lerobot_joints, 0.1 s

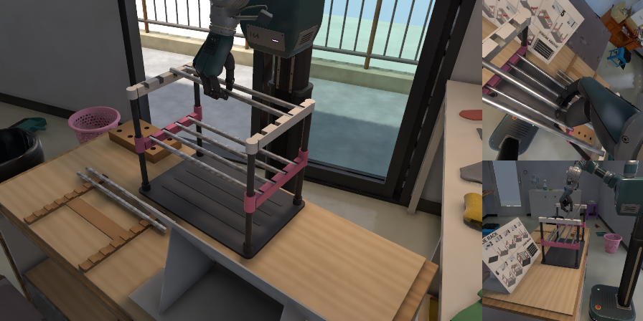R joints 120 9 -103 105 102 -79 94, 405 115 1110, -37 -3 -93, 93 -4 -37, 10, tips 15 33 124, 24 58 125, 7 59 125, -10 41 61, -22 40 55. Torso joints 737. Base. Camera 1080 688 1536, -65 -50 -58, -62 78 2
{"j1.pos": 120.0, "j2.pos": 9.1, "j3.pos": -103.5, "j4.pos": 105.4, "j5.pos": 101.8, "j6.pos": -78.6, "j7.pos": 93.8, "grip.pos": 10, "thumb_x.pos": 15.2, "thumb_y.pos": 33.4, "thumb_z.pos": 124.2, "index_x.pos": 23.8, "index_y.pos": 57.6, "index_z.pos": 125.3, "middle_x.pos": 6.6, "middle_y.pos": 58.7, "middle_z.pos": 124.7, "ring_x.pos": -10.3, "ring_y.pos": 41.0, "ring_z.pos": 60.9, "little_x.pos": -21.6, "little_y.pos": 40.0, "little_z.pos": 55.3, "t1.pos": 737.0, "forward.pos": 0.0, "left.pos": 0.0, "turn_left.pos": 0.0}

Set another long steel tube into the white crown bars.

{"j1.pos": 119.5, "j2.pos": 10.0, "j3.pos": -103.7, "j4.pos": 106.6, "j5.pos": 100.7, "j6.pos": -77.4, "j7.pos": 94.6, "grip.pos": 0, "thumb_x.pos": 15.5, "thumb_y.pos": 38.3, "thumb_z.pos": 122.7, "index_x.pos": 23.1, "index_y.pos": 55.3, "index_z.pos": 124.6, "middle_x.pos": 6.5, "middle_y.pos": 57.1, "middle_z.pos": 124.0, "ring_x.pos": -10.0, "ring_y.pos": 40.8, "ring_z.pos": 60.9, "little_x.pos": -21.2, "little_y.pos": 39.4, "little_z.pos": 56.0, "t1.pos": 737.1, "forward.pos": -0.1, "left.pos": 0.2, "turn_left.pos": 0.0}
